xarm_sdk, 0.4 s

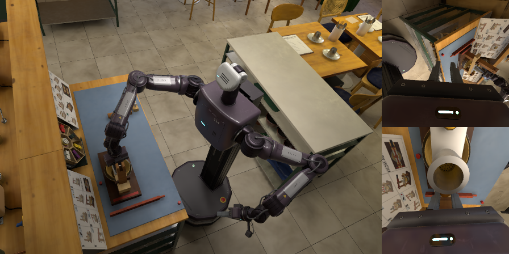R 583 -155 199, 2 20 -98, -99 12 0, 25. L 311 350 210, 42 -58 -69, 64 -35 68, 23. Base. Camera 848 503 1490, -46 -41 -79, -77 62 13
right.set_servo_cartesian([582.6, -154.9, 198.9, 179.9, 11.4, -97.0])
right.set_gripper_position(190)
left.set_servo_cartesian([310.6, 349.5, 209.7, 135.5, 13.2, 49.1])
left.set_gripper_position(182)
base.move(0.0, 0.0, 0.0)

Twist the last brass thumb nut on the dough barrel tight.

right.set_servo_cartesian([583.4, -154.8, 198.2, 180.1, 11.7, -138.0])
right.set_gripper_position(120)
left.set_servo_cartesian([310.8, 349.7, 209.6, 135.5, 13.2, 49.1])
